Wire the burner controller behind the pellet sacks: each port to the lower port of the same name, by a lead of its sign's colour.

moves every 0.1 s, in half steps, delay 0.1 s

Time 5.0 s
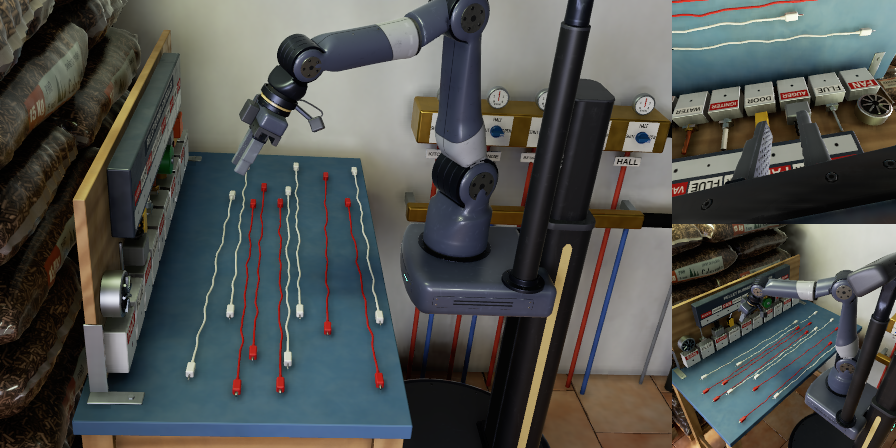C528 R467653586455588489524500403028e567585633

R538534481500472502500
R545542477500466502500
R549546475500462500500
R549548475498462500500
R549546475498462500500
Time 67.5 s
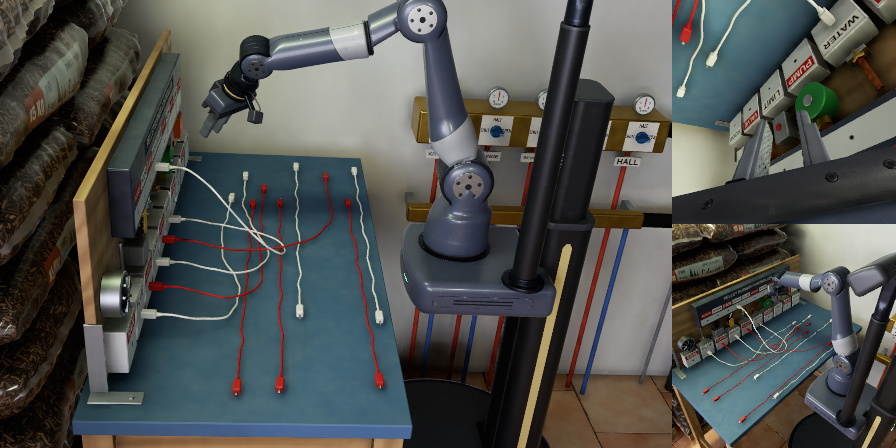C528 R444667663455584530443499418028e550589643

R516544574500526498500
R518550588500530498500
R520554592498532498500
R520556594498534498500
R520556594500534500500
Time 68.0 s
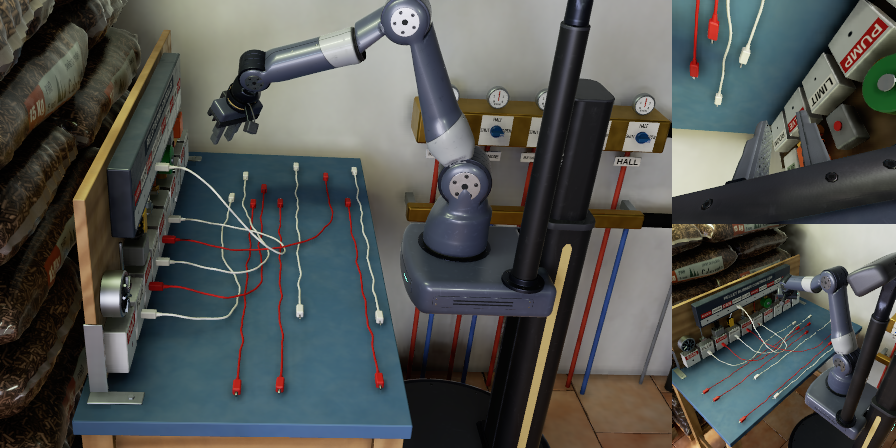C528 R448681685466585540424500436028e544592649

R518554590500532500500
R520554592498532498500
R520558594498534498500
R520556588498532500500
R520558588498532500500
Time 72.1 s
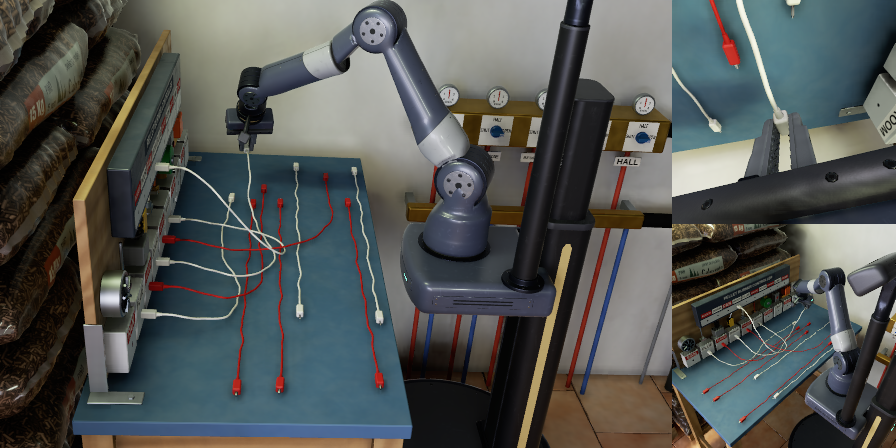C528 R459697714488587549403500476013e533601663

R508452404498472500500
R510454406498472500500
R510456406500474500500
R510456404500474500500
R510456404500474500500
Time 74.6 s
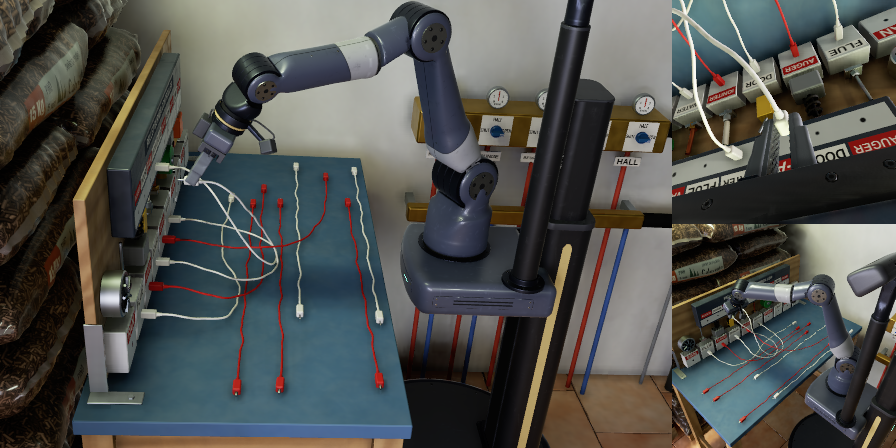C528 R444660581451587501498500400013e548593623

R451520477
R474510491500496502500
hold
R502498504
hold
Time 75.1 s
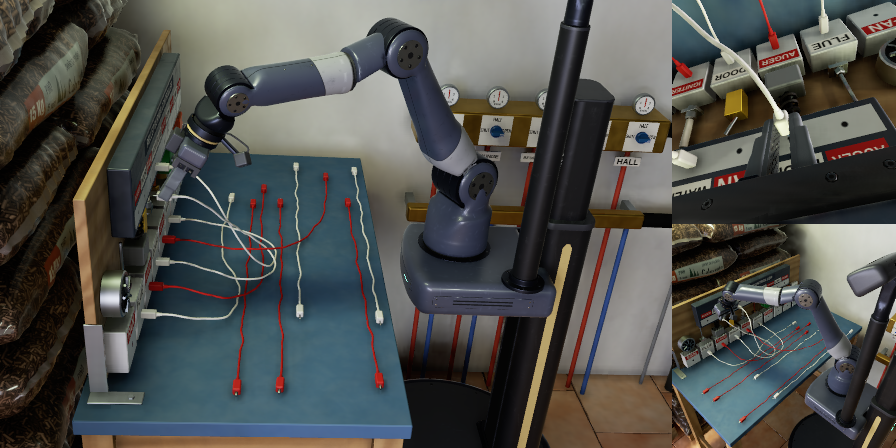C528 R435664575450587498505500400013e538600617

hold
hold
R502496504
hold
R502498504
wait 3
R496498502
R492500500498502500500
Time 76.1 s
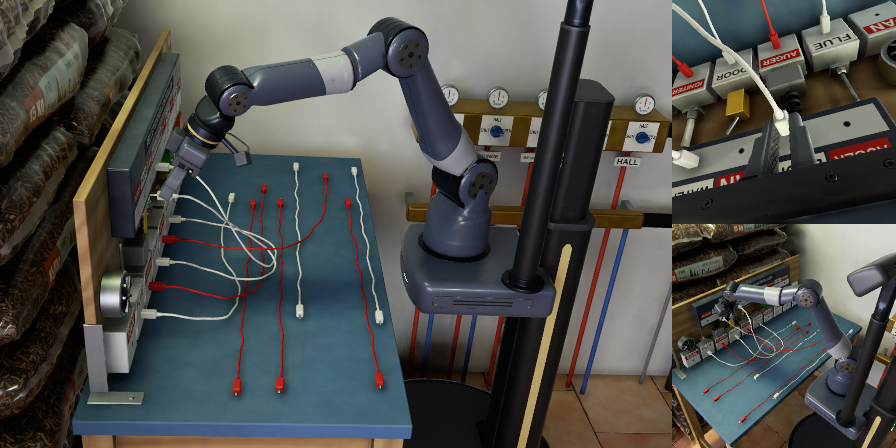C528 R435664576450587498505500400013e538600618

R488500500
R484498502500500500500
R482496502
R480496502500500502500
R478494503
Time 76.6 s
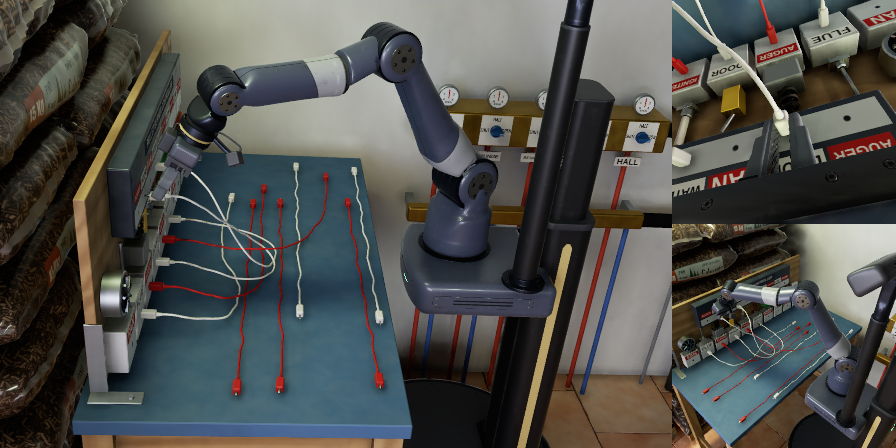C528 R431664575451587498504500400013e534602617

R478494503500500506500
R474496503
R476496503498500510500
R476496503
hold
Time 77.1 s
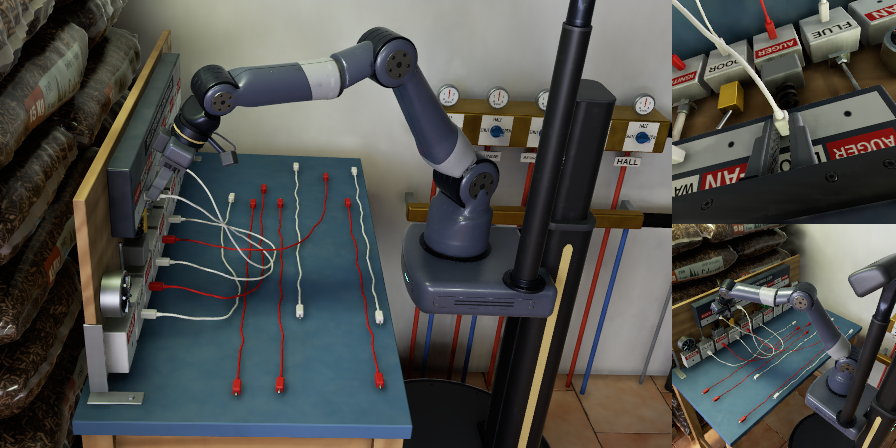C528 R429664575451587498504500400013e532604616

R486496502500500504500
R494496504500500502500
R500498504
R504498504498502502500
hold
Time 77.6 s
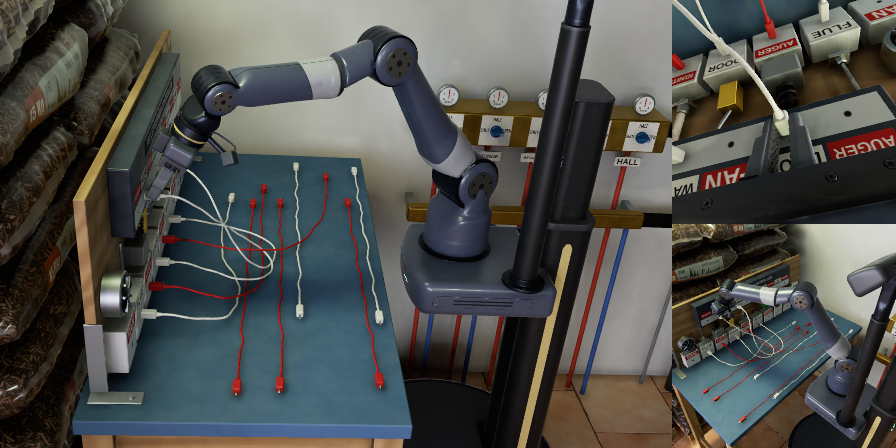C528 R429664575451587498505500400013e533603616

hold
R504498504502500500515
hold
hold
hold
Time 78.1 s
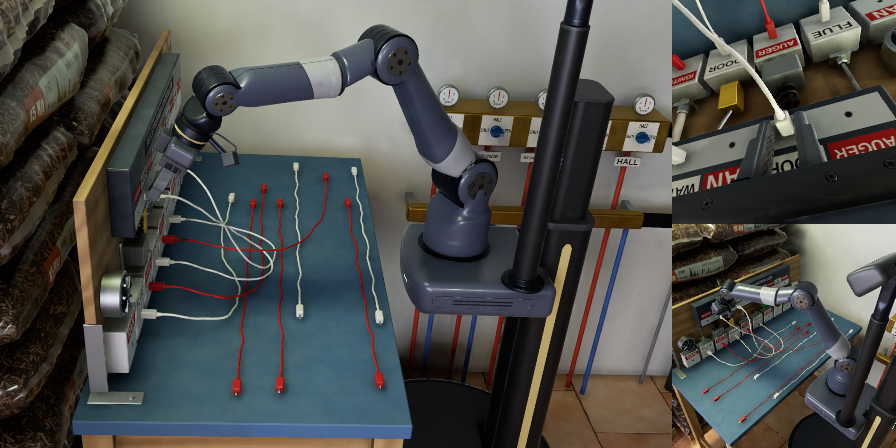C528 R429664576451587498504500400027e533603616

R510482500498498500500
R526456493498494500500
R540438479500486500500
R545434459500474500500
R541446445500466502500
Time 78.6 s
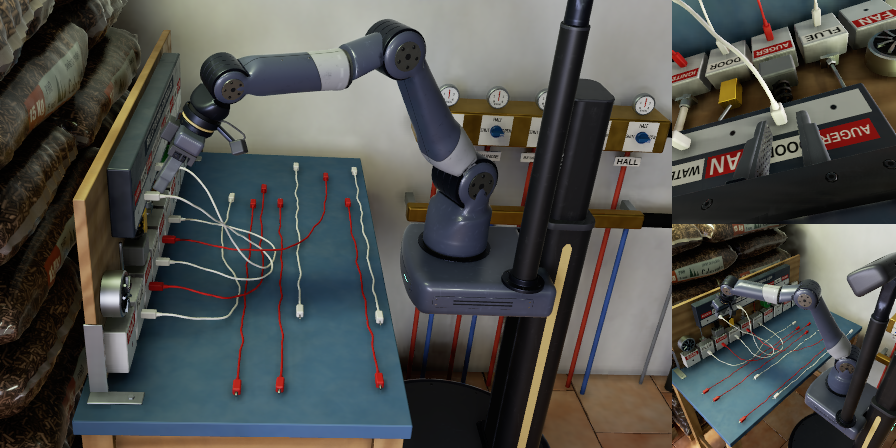C528 R434656573451587495510499400028e537600617

R535466443500462502500
R531490445500462500500
R531508447498462500500
R533528449498462500500
R535546451500462500500
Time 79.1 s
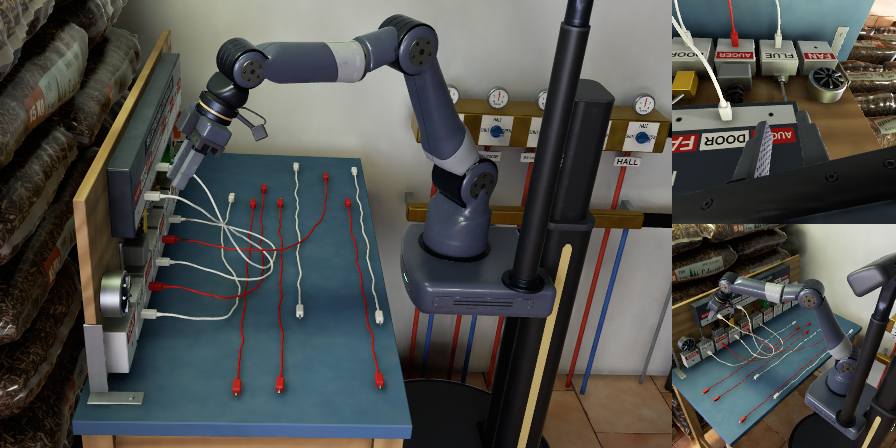C528 R443650557455586478543499410028e542598616

R533554453500466500500
R529552459500470500500
R525542469500474500500
R521534477498480500500
R519536478498480500500
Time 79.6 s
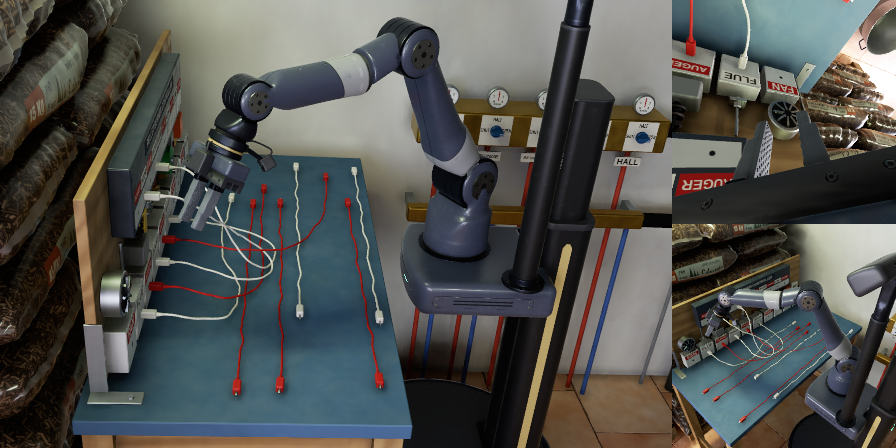C528 R452663545464586465569500427028e542598614

R525550467500472500500
R531560459500466500500
R535566457500462500500
R537566457500462500500
R535566457500464500500
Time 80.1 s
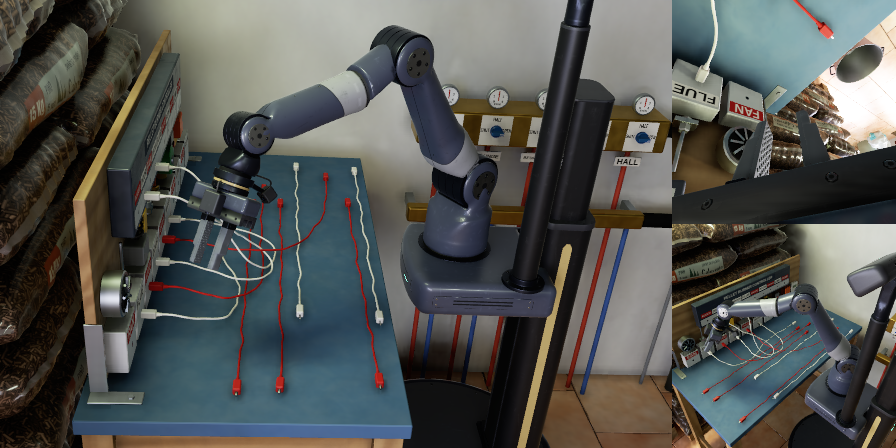C528 R459678535475586456586499449028e539602610

R537568457500462500500
R535566457500462500500
R535568457500462500500
R537574457500462500500
R533570463500468500500
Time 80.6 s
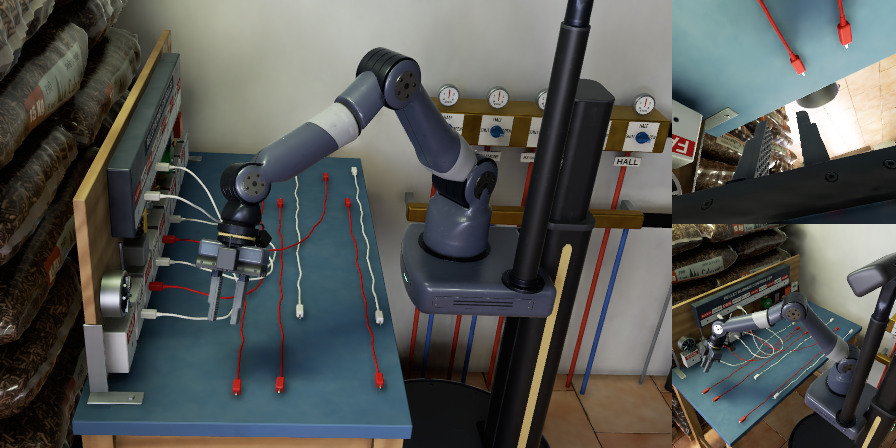C528 R469698523492587451599499483028e533611601

R527564471500474500500
R518544482500482500500
R508518494
hold
hold
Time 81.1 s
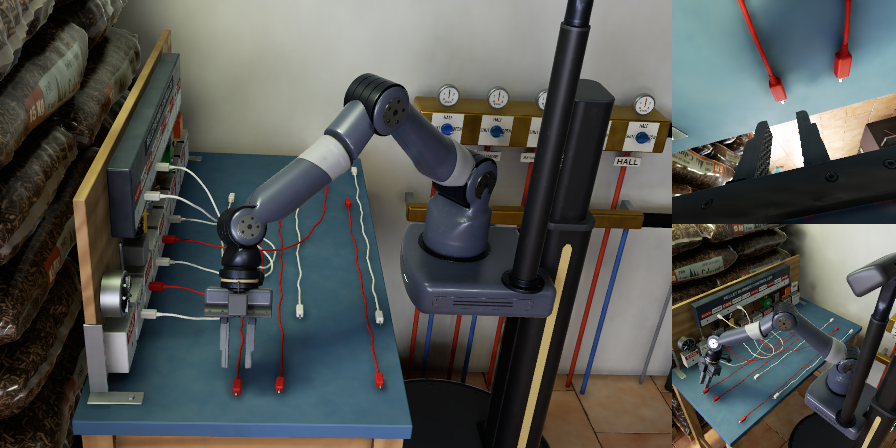C528 R474712516503587450600499504028e529620594

R502520504498500500494
R502544506
R502552506500502500500
R502542504500502500500
R502522502
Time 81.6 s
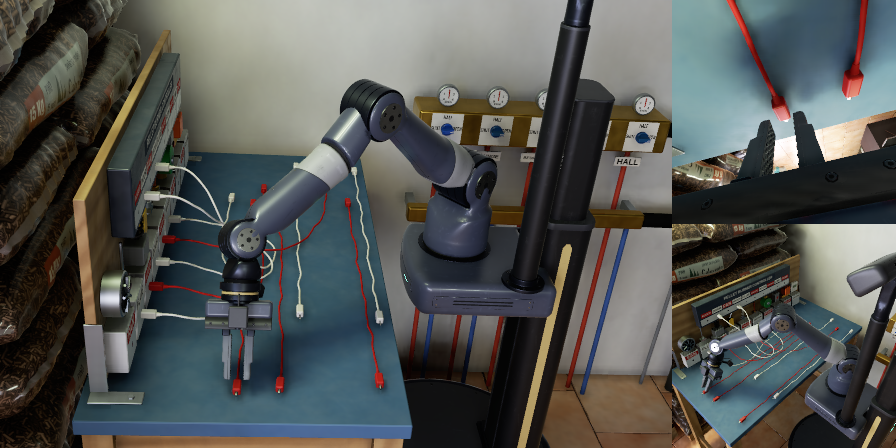C528 R474720516502586450600499503022e527623593

hold
hold
R502498502500500500478
hold
hold
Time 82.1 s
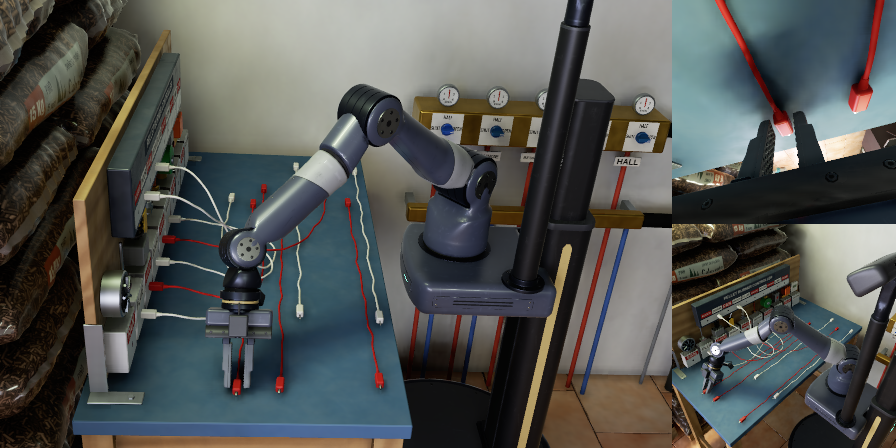C528 R475723516502586450600499503019e526624593

hold
hold
hold
R500464502500506500500
R498432502500514500500
R498422502500524500500
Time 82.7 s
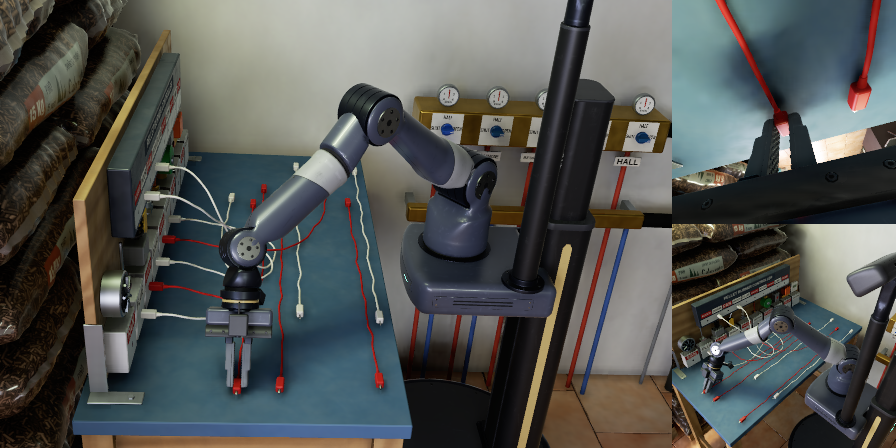C528 R474721516502586450600499501013e527623593

R496432504500532500500
R494446504500536500500
R494456504500538500500
R492464506500540500500
R490468508500538502500
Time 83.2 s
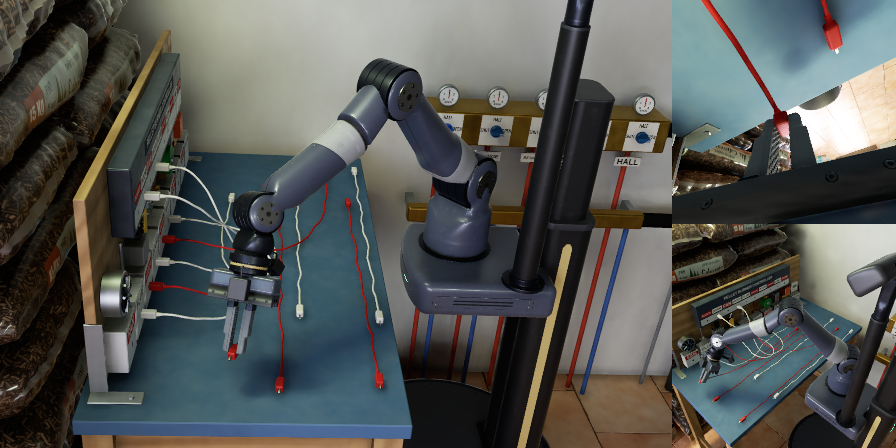C528 R473704517487587452596499472013e535612597

R488476512500538502500
R484482514500540500500
R482490516500538500500
R478494519498538500500
R476498521498538500500
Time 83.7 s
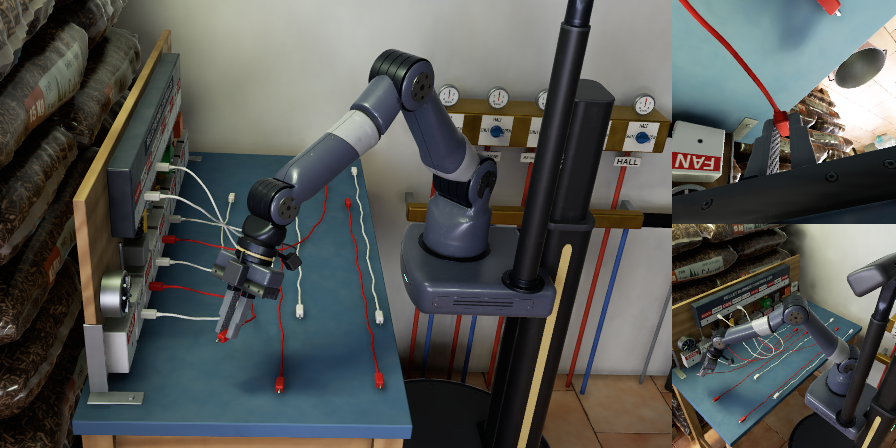C528 R469699520470587460579500439013e539609597

R475500523500538500500
R475502523500540500500
R473504523500540500500
R466508519500538500500
R460512517500538500500
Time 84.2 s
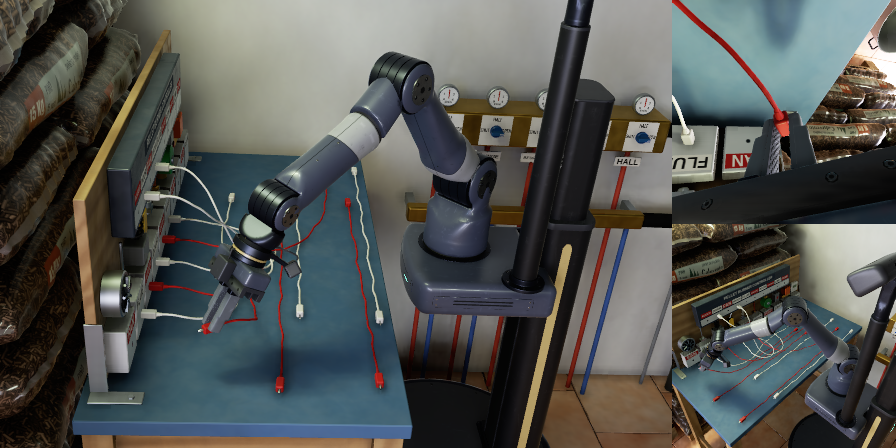C528 R461699525457586473552499415013e539610596

R454518515500538500500
R450524511500538500500
R440532507500538502500
R432536506500536502500
R436534504500526500500
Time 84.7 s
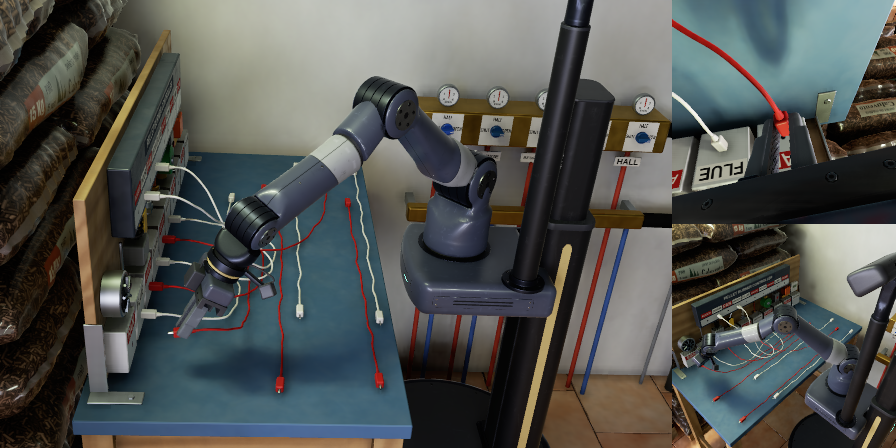C528 R448706528451587491518500402013e531622590

R448526501500514500500
R470514501
R492504502498502502500
R502496502
R502496502500500500500
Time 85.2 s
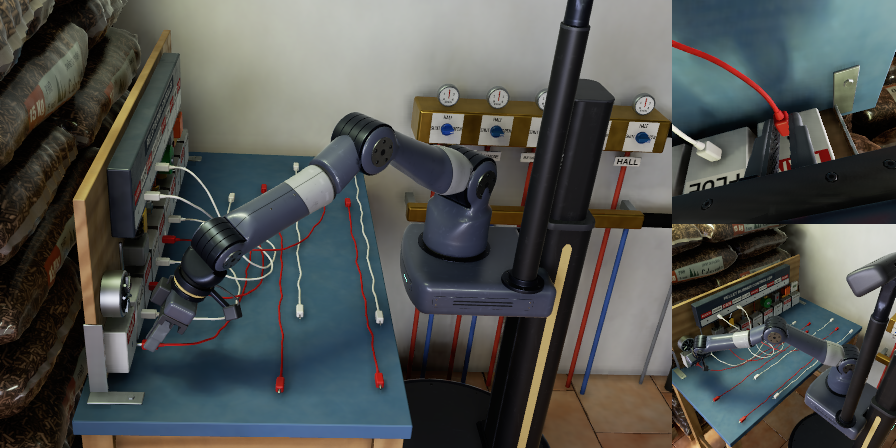C528 R436712528450587498504500400013e524635586

hold
hold
R498498500
R492498500
R488498500
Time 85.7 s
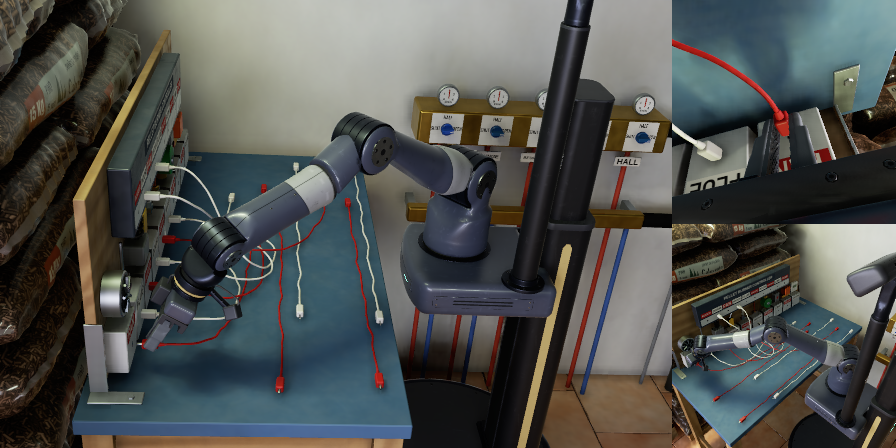C528 R436712528450587498504500400013e524636586

R486496500
R488496502
R486496502
R482496500498500504500
R478494501498500506500
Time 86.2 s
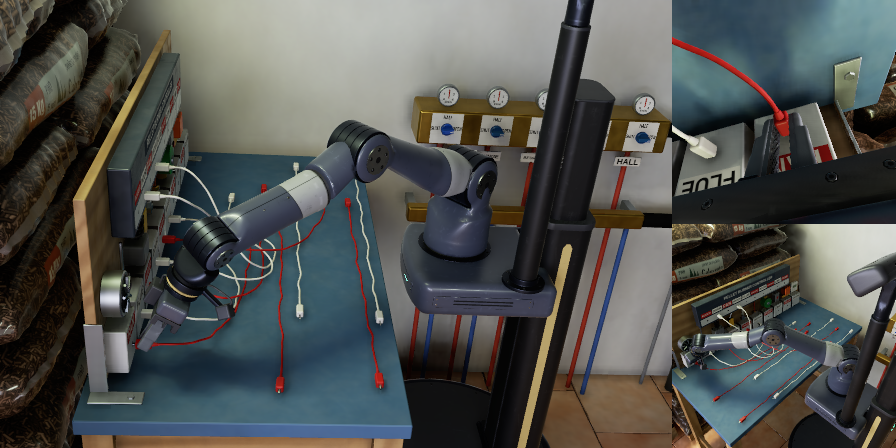C528 R433712528451587498504500400013e522640585

R474496499498498508500
R474496499498498508500
R474494499
R476496501
R486496500
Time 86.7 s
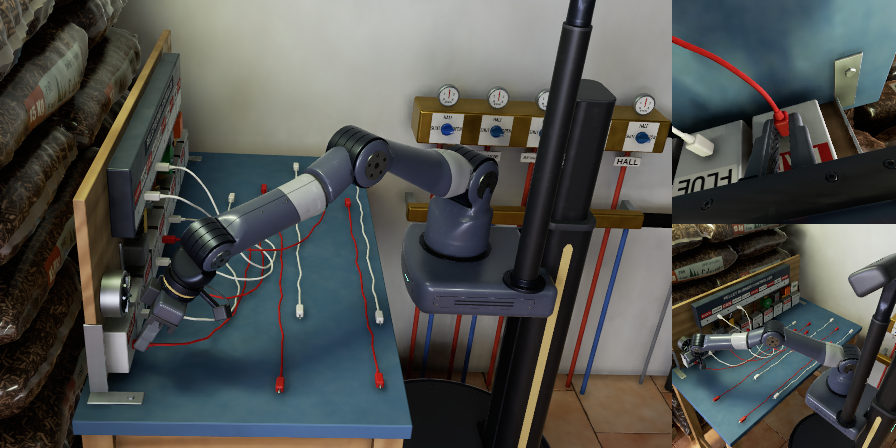C528 R432712528450587499504501400013e521642585

R494496500498500502500
R500498500
R502498502498500502500
R502498502
hold
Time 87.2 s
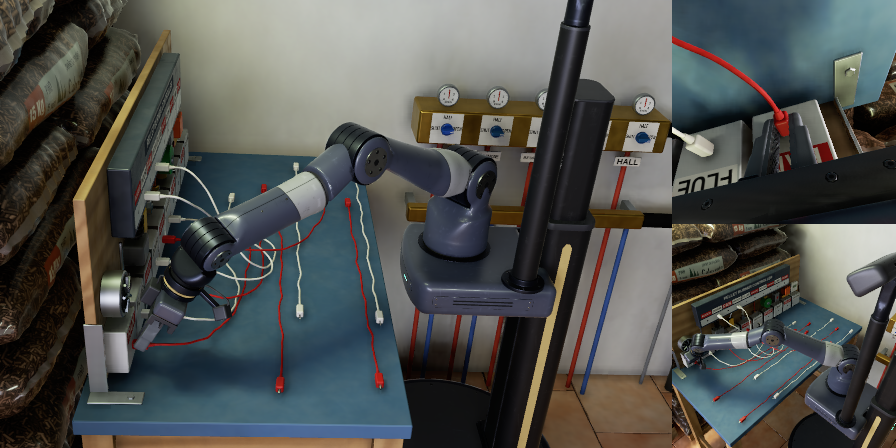C528 R432712528450587498504500400013e521640585

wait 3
R504498500
hold
hold
R504498500500500500515
hold
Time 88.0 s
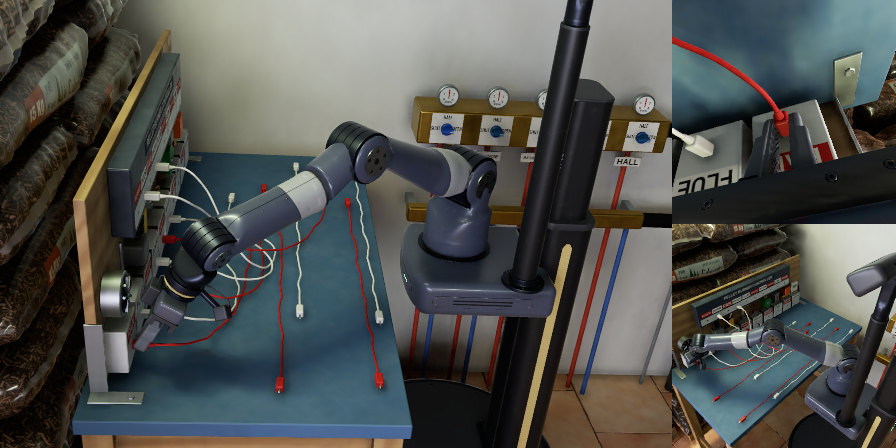C528 R432712528450586498504500400013e522640586

hold
hold
R512482504
R530458507
R550438517500504498500
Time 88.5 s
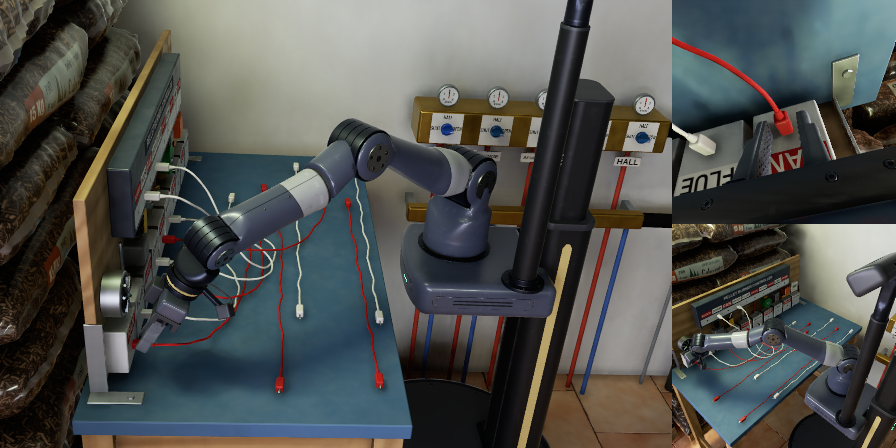C528 R434710528450586498504500400028e522638586

R569438532500508496500
R579444548500512496500
R581456562500516496500
R580466570500520494500
R578474574500520494500
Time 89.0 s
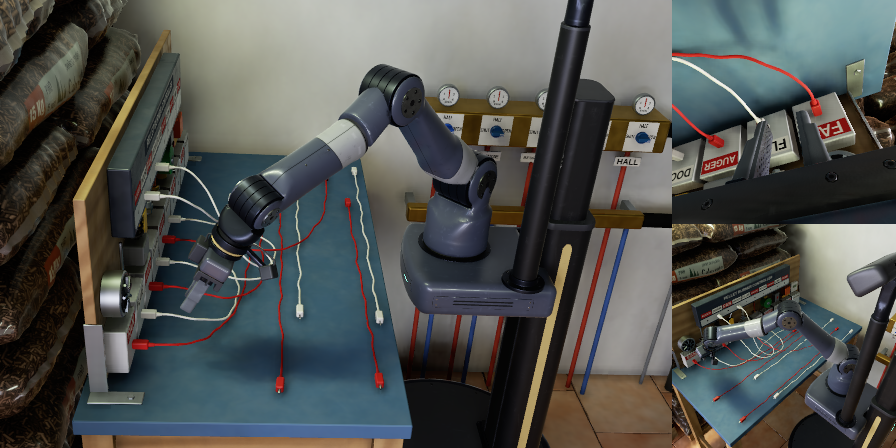C528 R453696540452588503494500400028e535615594

R576476580500522494500
R574476582498522494500
R574478584498522494500
R574478584500522494500
R568480586500522494500
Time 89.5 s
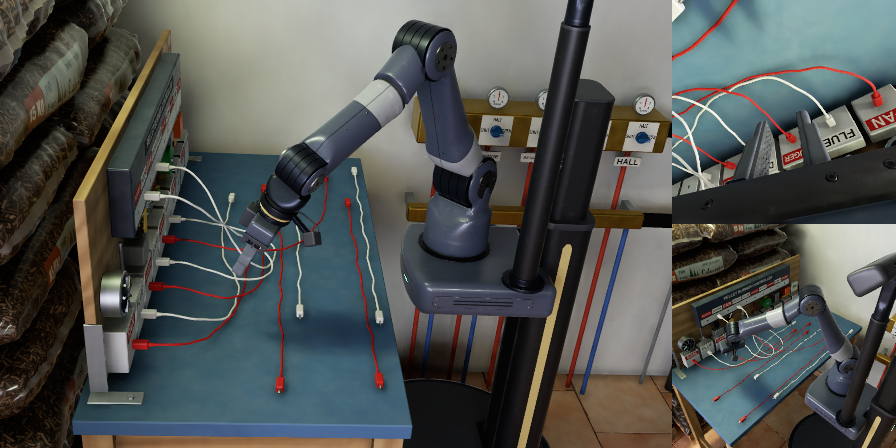C528 R473689562458590511474499403028e549597608

R558486591498524494500
R548492599500526494500
R536498603500524496500
R525502607500524498500
R517504612500526500500
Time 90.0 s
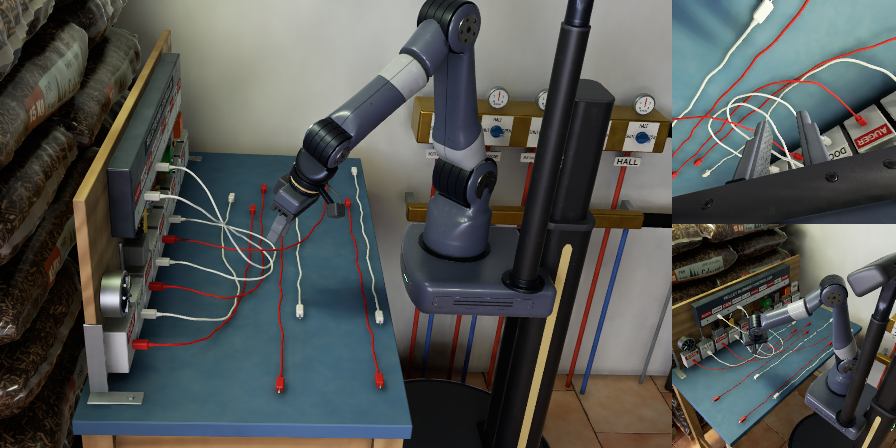C528 R487687588465592518453499412028e561588623

R509508612502526500500
R503512612502526500500
R499514610502524502500
R495514610502524502500
R491516608502524502500
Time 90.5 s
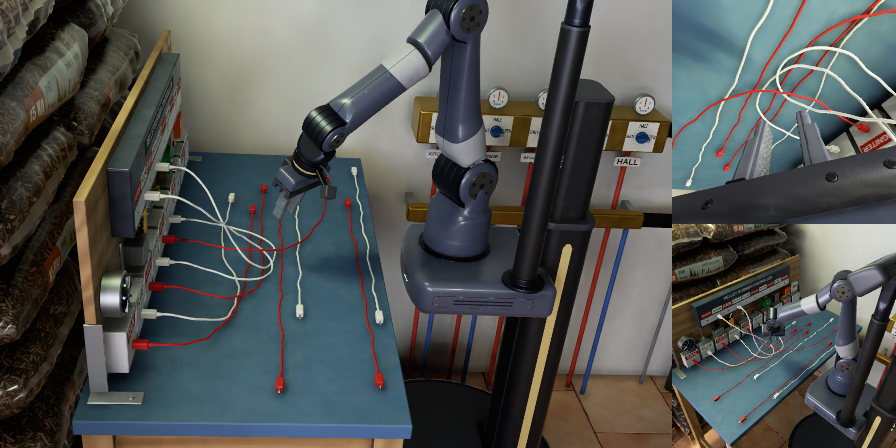C528 R488690618469591527434500425028e566585633

R489518608504524502500
R485518608504524502500
R483518606502522502500
R481520606504522502500
R478522605504522502500
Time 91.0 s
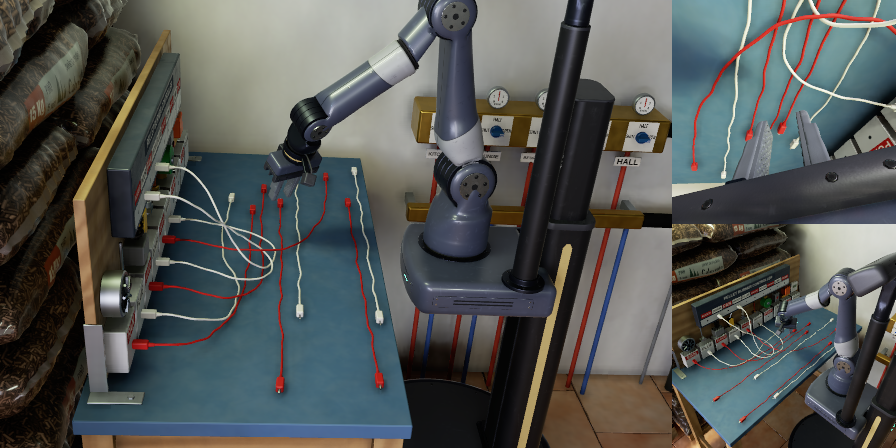C528 R484695647475590534419500442028e562586638

R478522605504524502500
R479522607504524502500
R479522607504522502500
R476522605504522502500
R478522605504522502500
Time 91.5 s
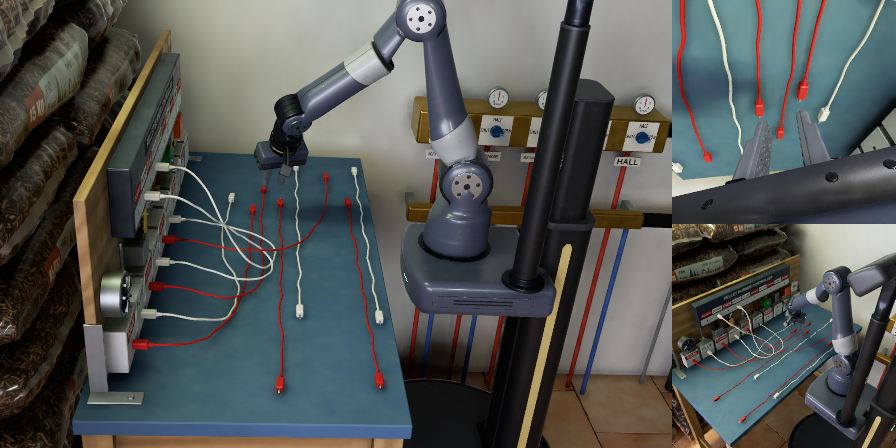C528 R478701676482589542408500461028e551589645

R478524603504522502500
R478526603506522502500
R478528603506522500500
R482528588504518500500
R486526568502514502500
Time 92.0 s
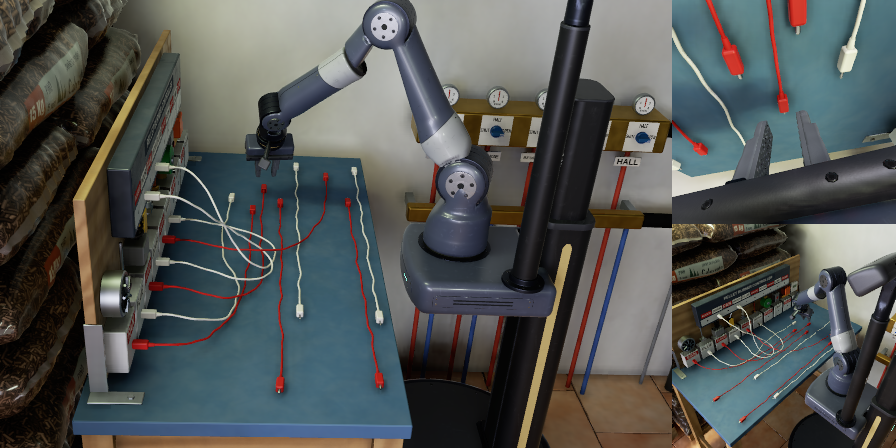C528 R472709704492588548402501481028e537597657

R491520542502508502500
R496508518502504500500
R500500502
hold
hold
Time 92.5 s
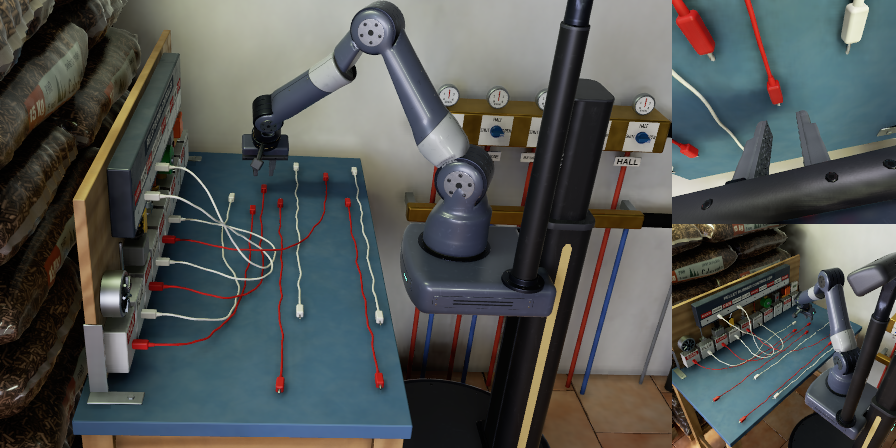C528 R471713712494587549401500487028e532602662

hold
hold
R500500498
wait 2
R500498500
hold
R502500500500500500494
R504510500500506500500
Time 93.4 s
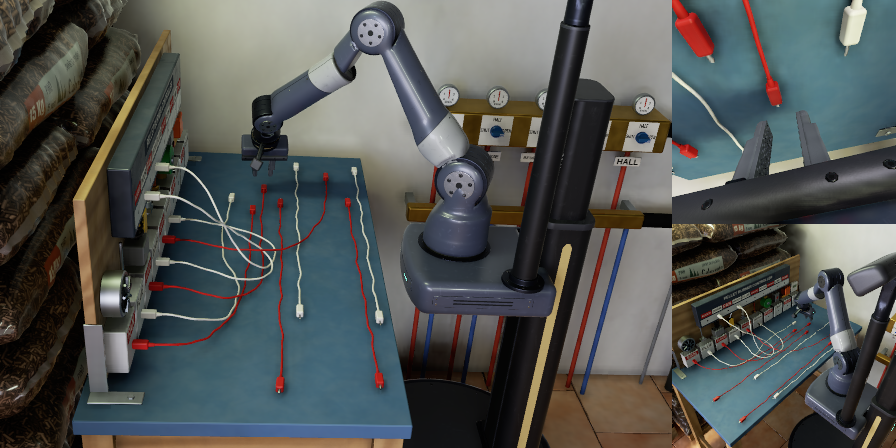C528 R470713712494587549401500487028e531602662

R506520500500512502500
R506528500500512502500
R504534500500510500500
R502536500
R502530500
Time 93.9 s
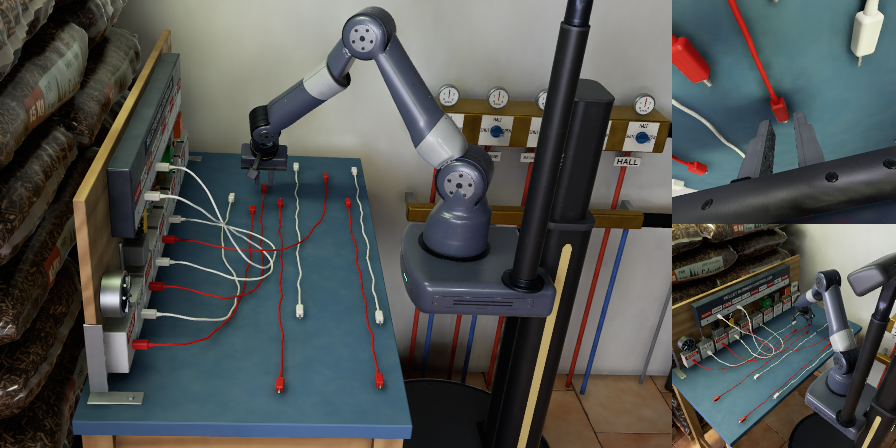C528 R471720712498587549400500496022e527605663

R502516500
hold
hold
R502498500500500500478
hold
